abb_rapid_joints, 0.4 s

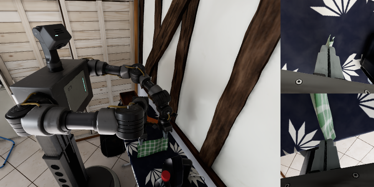R joints 94 5 -110 97 -72 1 161, 479 -59 1054, 1 -5 -100, 35 -94 5, 2. L joints 91 -6 -115 55 -61 11 -5, 637 1 1053, 13 -10 -99, 34 -93 13, 2. Torso joints 920. Base. Camera 504 -624 1760, -5 85 -53, 100 6 1
T_ROB_R: MoveAbsJ [93.7,5.1,-110.4,97.2,-72.2,0.7,161.4], vmax, fine, tool0;
T_ROB_R: g_MoveTo 2.0;
T_ROB_L: MoveAbsJ [91.4,-6.1,-115.3,54.7,-61.1,11.2,-4.6], vmax, fine, tool0;
T_ROB_L: g_MoveTo 2.0;
Set_torso [920.1];
Set_base [0.0,0.0,0.0];

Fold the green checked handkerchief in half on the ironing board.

T_ROB_R: MoveAbsJ [93.7,5.0,-110.5,97.3,-72.2,0.6,161.5], vmax, fine, tool0;
T_ROB_R: g_MoveTo 0.0;
T_ROB_L: MoveAbsJ [91.4,-5.8,-115.3,55.0,-61.1,11.1,-4.5], vmax, fine, tool0;
T_ROB_L: g_MoveTo 0.0;
